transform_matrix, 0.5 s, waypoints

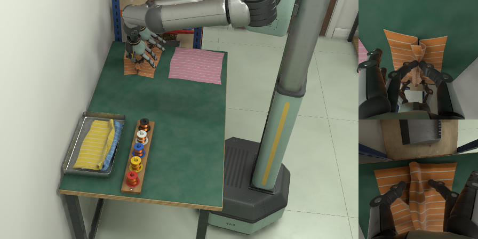R 612 -173 24, -3 -28 -96, -99 -14 7, 47, tips 0 -36 145, 23 103 129, 0 28 147, -23 102 129. L 591 -15 56, 1 -28 -96, 99 15 -3, 0, tips 0 10 146, 23 -80 144, 0 -7 148, -23 -80 144. Base. Camera 27 1492 1294, 16 -68 -71, -96 -26 4
right matrix: 0.159 -0.987 -0.029 0.612 -0.948 -0.145 -0.283 -0.173 0.275 0.072 -0.959 0.024; gripper: 0.047; thumb: 0.000 -0.036 0.145; index: 0.023 0.103 0.129; middle: 0.000 0.028 0.147; ring: -0.023 0.102 0.129
left matrix: -0.150 0.989 0.011 0.591 0.950 0.148 -0.276 -0.015 -0.274 -0.031 -0.961 0.056; gripper: 0.000; thumb: 0.000 0.010 0.146; index: 0.023 -0.080 0.144; middle: 0.000 -0.007 0.148; ring: -0.023 -0.080 0.144
base: 0.000 0.000 0.000

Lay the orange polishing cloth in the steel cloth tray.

right matrix: 0.162 -0.986 -0.035 0.612 -0.947 -0.146 -0.285 -0.172 0.276 0.080 -0.958 0.024; gripper: 0.028; thumb: 0.000 -0.027 0.145; middle: 0.000 0.017 0.147
left matrix: -0.155 0.988 0.016 0.591 0.949 0.153 -0.275 -0.015 -0.275 -0.028 -0.961 0.056; thumb: 0.000 0.000 0.142; middle: 0.000 0.007 0.142
